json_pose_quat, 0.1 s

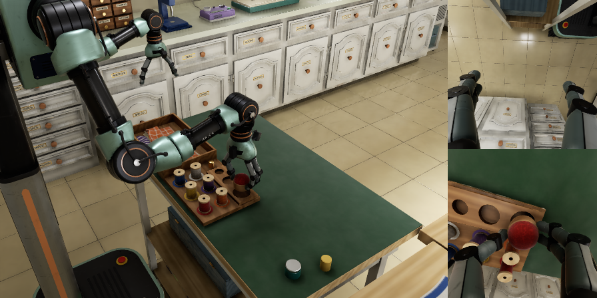R 427 -379 72, 0 0 -100, 33 -94 1, 42, tips 0 -30 145, 12 29 146, -12 29 147. L 505 338 114, 0 0 -100, -100 0 0, 126, tips 0 75 145, 12 -74 147, -12 -74 146. Base. Camera -117 -1169 827, 44 71 -56, 84 -54 -2
{"right": {"position": [0.427, -0.379, 0.072], "rotation": [0.003, 0.985, 0.170, 0.002], "gripper": 0.042, "thumb": [0.000, -0.030, 0.145], "index": [0.012, 0.029, 0.146], "middle": [-0.012, 0.029, 0.147]}, "left": {"position": [0.505, 0.338, 0.114], "rotation": [0.002, -0.708, 0.707, 0.001], "gripper": 0.126, "thumb": [0.000, 0.075, 0.145], "index": [0.012, -0.074, 0.147], "middle": [-0.012, -0.074, 0.146]}, "base": [0.000, 0.000, 0.000]}

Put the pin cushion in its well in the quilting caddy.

{"right": {"position": [0.427, -0.377, 0.071], "rotation": [0.002, 0.985, 0.170, 0.002], "gripper": 0.028, "thumb": [0.000, -0.019, 0.143], "index": [0.012, 0.021, 0.144], "middle": [-0.012, 0.020, 0.145]}}
